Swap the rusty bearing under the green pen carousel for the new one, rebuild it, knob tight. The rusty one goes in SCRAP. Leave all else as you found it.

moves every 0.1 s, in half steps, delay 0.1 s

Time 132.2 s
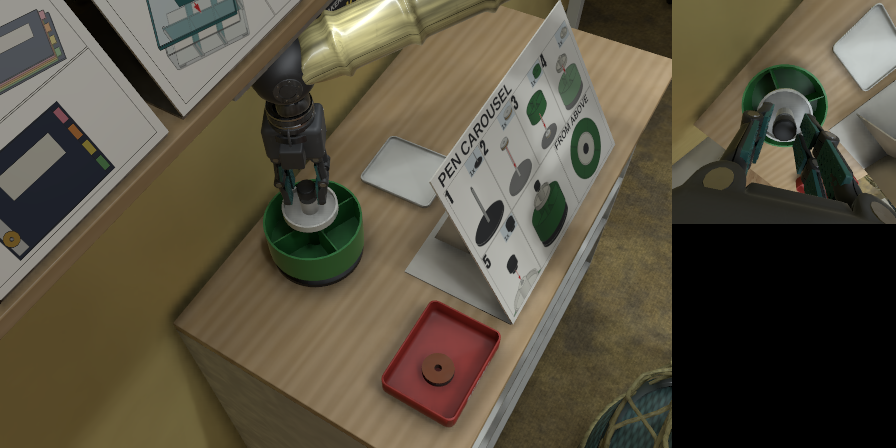C554 R470705416500600500600500506038e586623438

R502500499500392500500
R500502500500390500500e493532542
R500502500500392500500
R500500500500392500500e492532538
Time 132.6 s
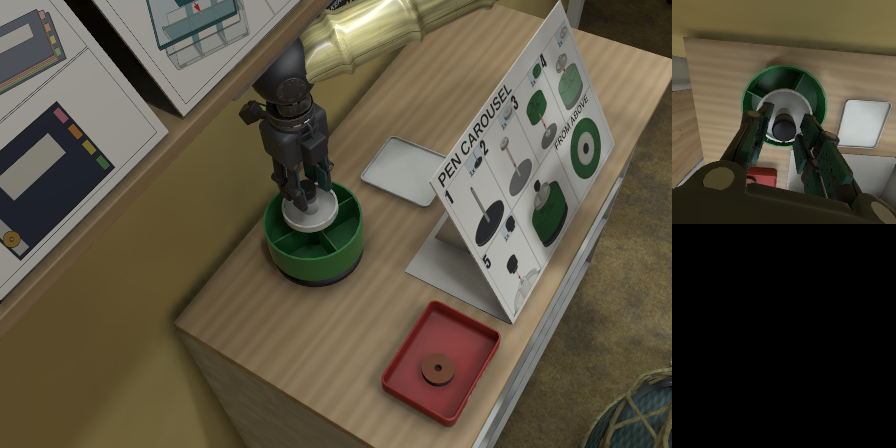C554 R470705416500600500563500578038e585629448

R500500500500392500500
R500500500500392500500e493532532
R500500497500392500500
R500500500500392500500e490534526
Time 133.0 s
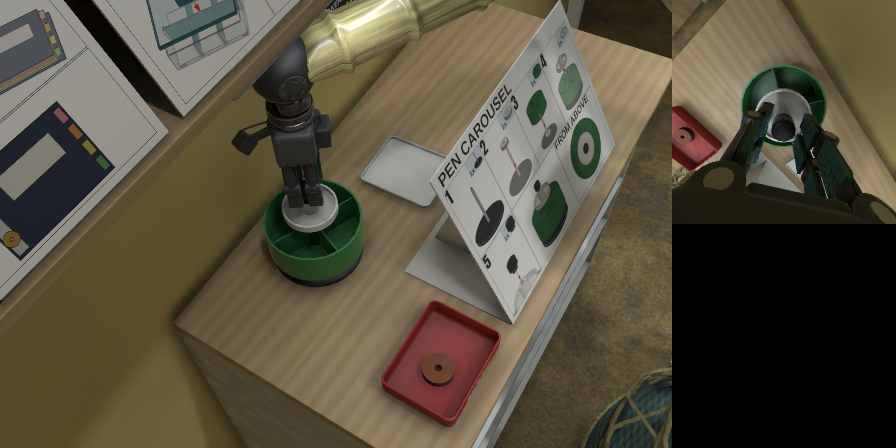C554 R470705416500600500486500599038e583636456

R500500500500390500500
R500502500500392500500e492532522
R500500500500394500500
R500500500500396500500e492530519
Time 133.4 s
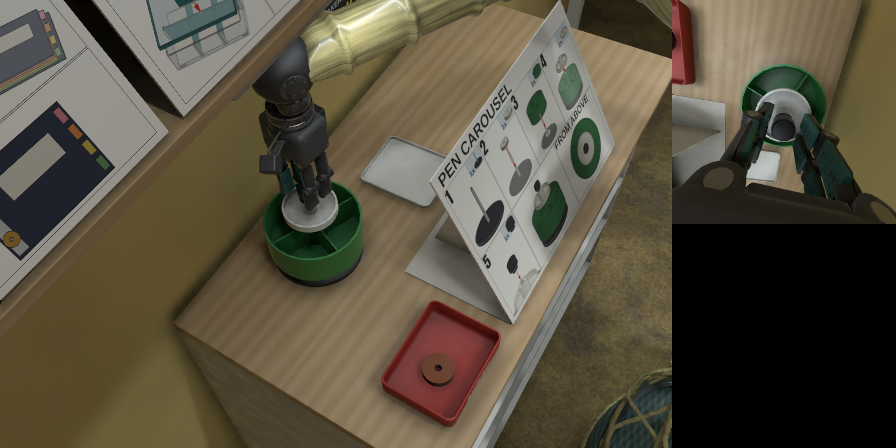C554 R470705416501600500417501556038e582643461

R500500500500398500500
R500502500500396500500e493530516
R500500497500396500500
R500502497500398500481e495526512
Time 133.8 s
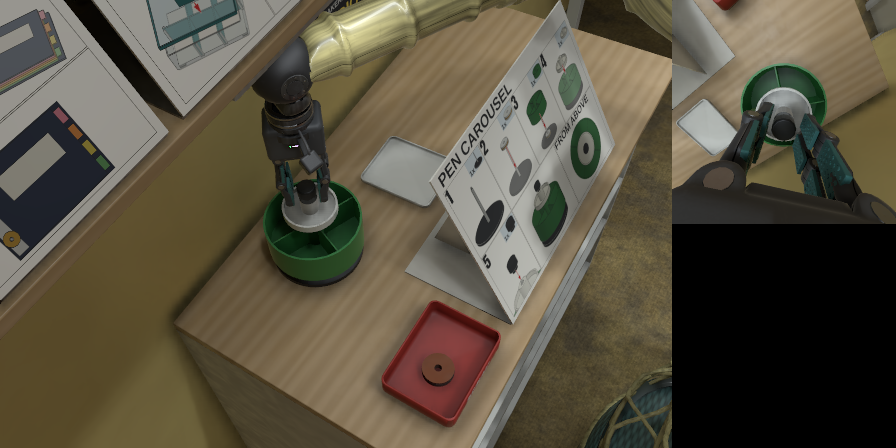C554 R470705416501600500402501481038e580649465

R500500500500426500500
R500500500500468500500
R499498498501522502500e507472486
R500498500501572502500
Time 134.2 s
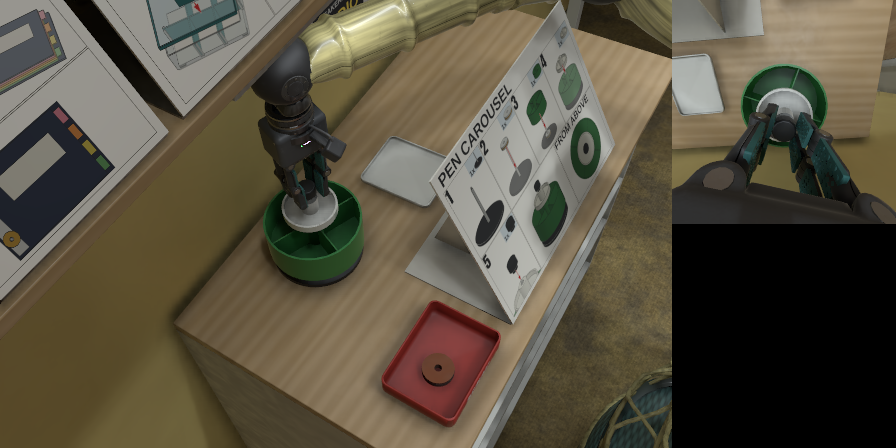C554 R470705416501600500418501443027e579653466

R500498500500600500500
R500498500500606500500
R500498500500606500500
R499498498500606500500e506472479
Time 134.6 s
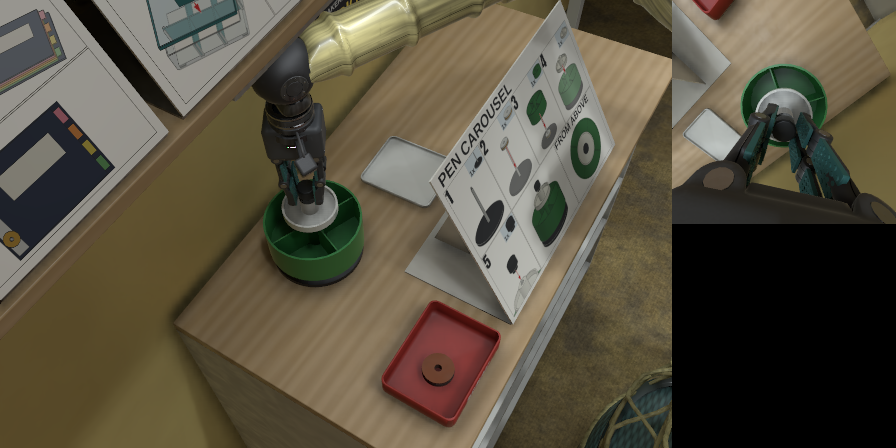C554 R470705416501600500401501512027e581644462

R499498498502604499500
R499498498500606500500e505470475
R499498498502610499500
R500498500502610499500e506470469
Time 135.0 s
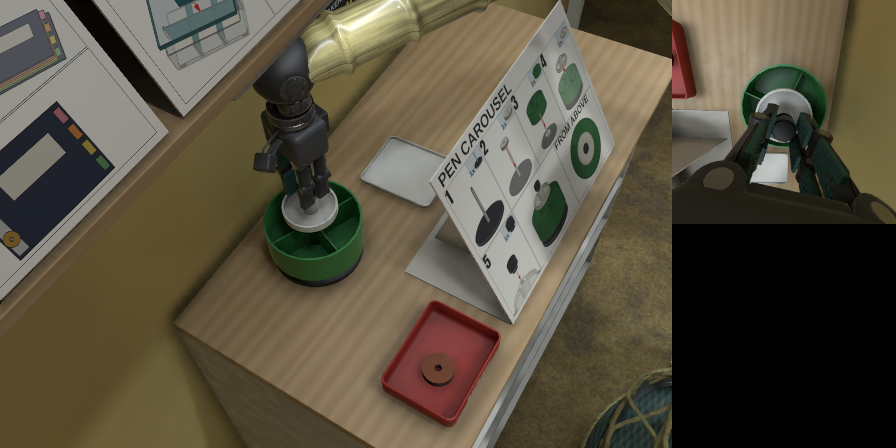C554 R470705416500600499441501581027e583638457

R499498498500610500500
R499498498500610500500e506470466
R499498498502608499500
R497498500500608500500
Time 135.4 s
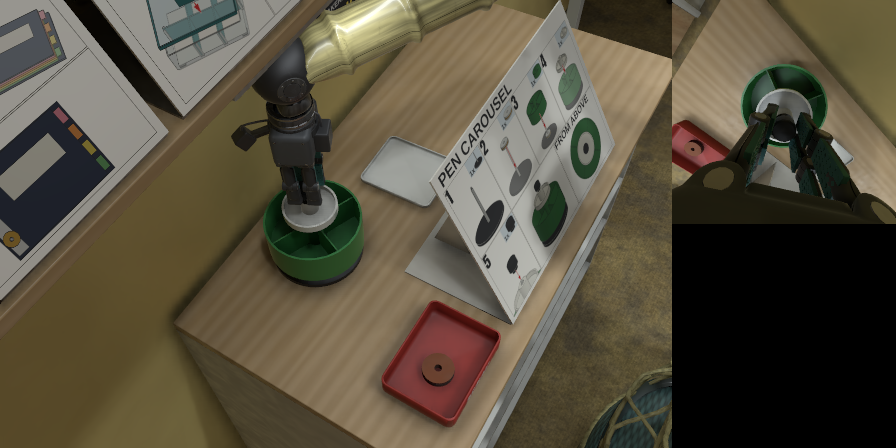C554 R470705416500600500520500598027e584631450

R499498498500606500500e504472461
R498498501500596500500e503482472
R498498501500590500500e504486476
R500498500502596499500e502482467
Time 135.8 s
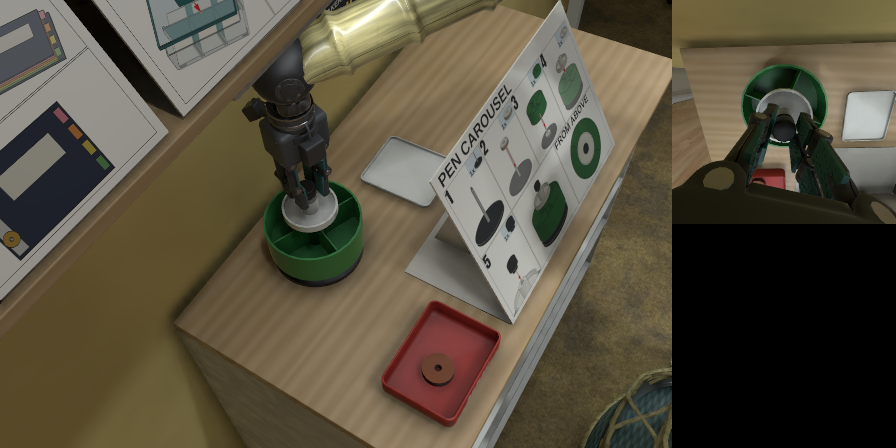C554 R470706416500600499583500556027e586625442

R499498498502606499500
R499498498502608499500e504478448
R499498498502608499500
R500496500502608499500e503482443
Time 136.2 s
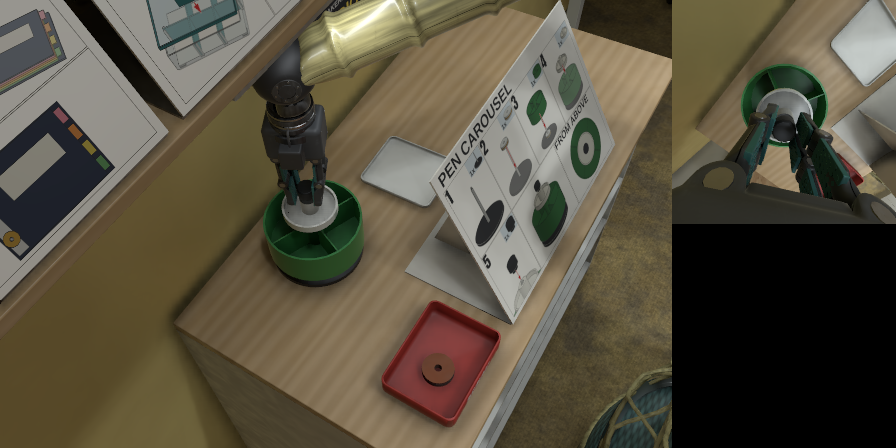C554 R470706416500600500598500480027e586621434

R500496500502608499500
R500496500502602499500
R500496500502594499500e498494466
R500496500502572499500e498500494
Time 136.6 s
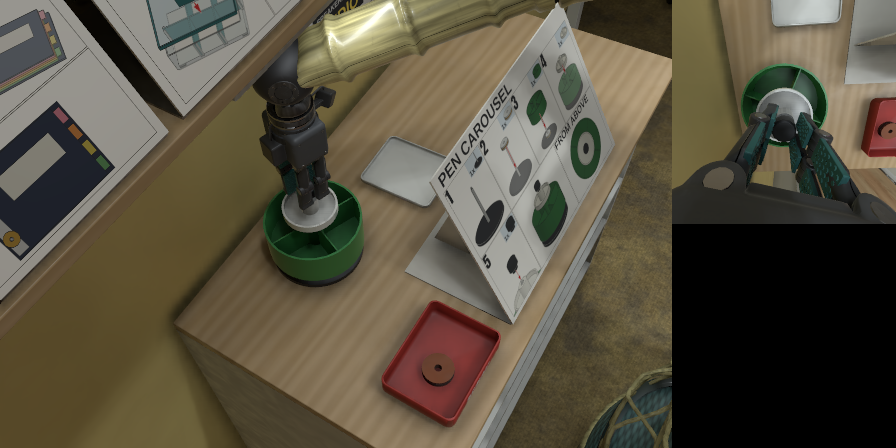C554 R470706416500600500554500416027e587617421

R500496500500534500500
hold
R500496500500502500500
hold
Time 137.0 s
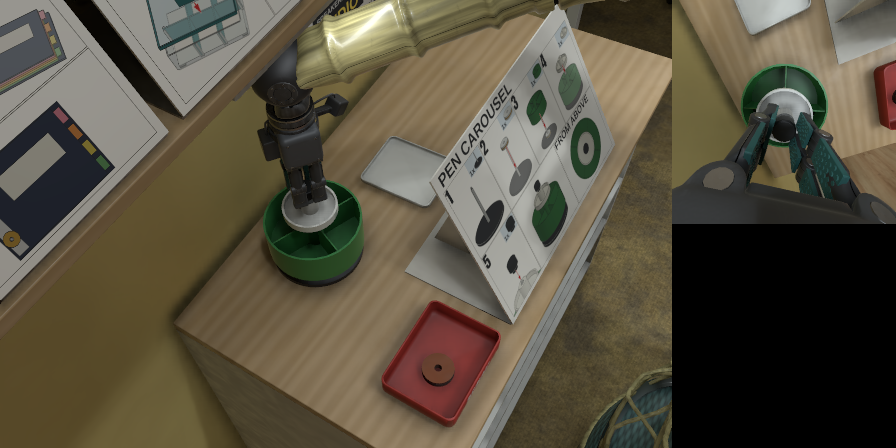C554 R470706416500600501533500405027e586617420

hold
R500496500500496500511
R500496500500488500500
R500496500500454500500
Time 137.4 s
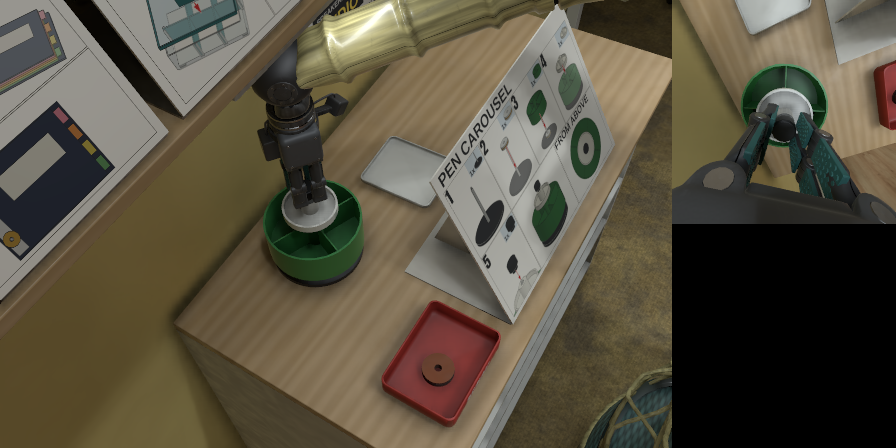C554 R470706416500600500533500406027e586617420

R500500500500416500500e498512548
R500502500500400500500
R500502500499396498500
R500500497500396500500e498522554
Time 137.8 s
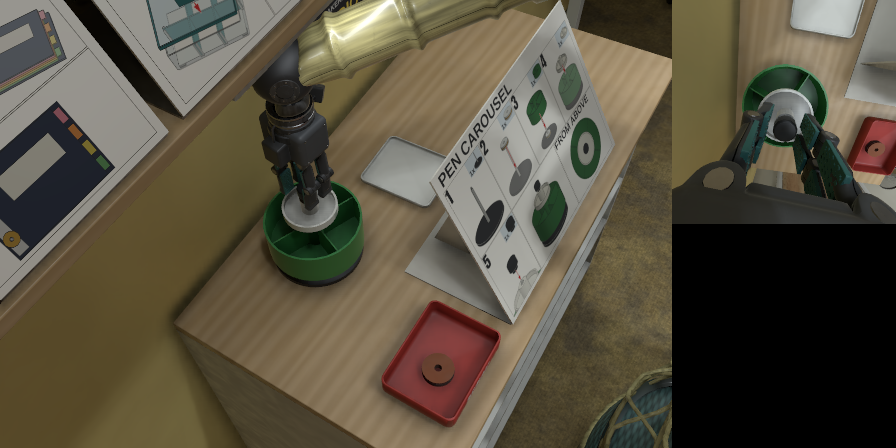C554 R470705416500600500583500444038e586619428

R500500500500398500500
R501500502500398500500
R499500498500398500500e495524548
R499500498500398500500
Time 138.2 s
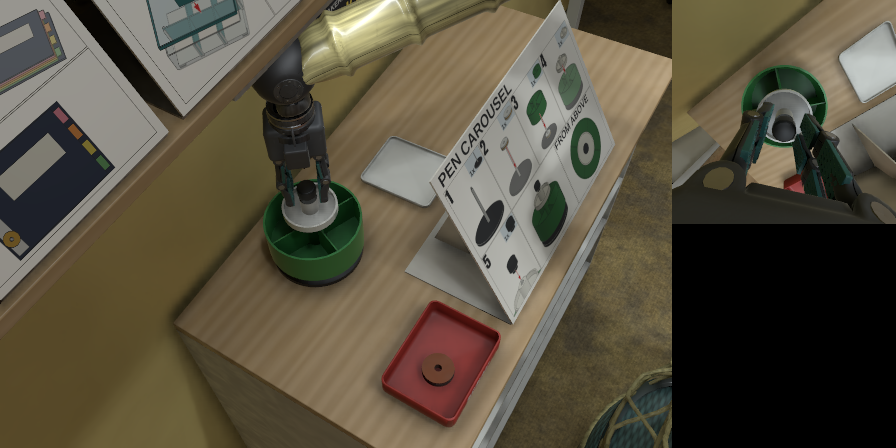C554 R470705416500600500598500519038e586623439

R501502502499398498500e494530543
R502500499500396500500
R502500499500396500500e495530538
R500500500500398500500
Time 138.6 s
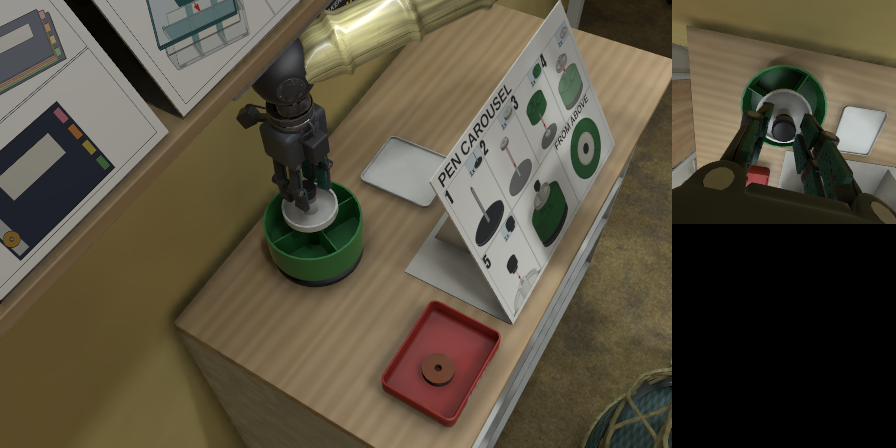C554 R470705416500600500556500583038e585629448

R500502500500398500500e491532533
R499500498500396500500
R500500500500396500500e492530528
R500500500500398500500
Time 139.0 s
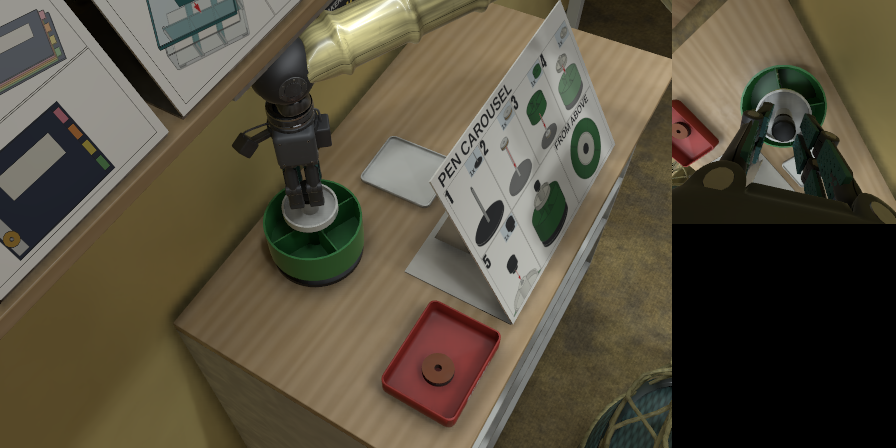C554 R470705416500600500480500598038e583636455

R500500500500398500500e493530524
R502500499500396500500
R500500500500398500500e492530519
R500500500500398500500
